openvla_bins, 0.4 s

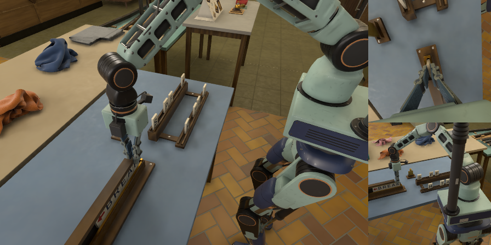R -152 101 651, -3 75 66, 95 23 -22, 9. Base. Camera 612, 2 -75 -66

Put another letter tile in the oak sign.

128 128 129 128 128 128 48 128 128 128
